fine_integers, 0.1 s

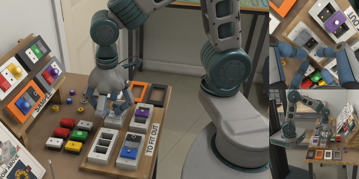R 429 59 911, -1 0 -100, -30 95 0, 48, tips 0 -33 129, 21 0 151, 0 34 127, -32 0 157. Base. Camera 37 584 1453, 41 -70 -58, -86 -51 0
42867,5888,91075,4757,-30977,13,4758,0,-3289,12851,2051,0,15082,0,3368,12749,-3236,0,15747,0,0,0

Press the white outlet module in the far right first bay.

43093,5904,89772,4749,-31059,-17,4773,0,-3301,12859,2438,0,15461,0,3309,12768,-3235,0,15741,-4,0,3
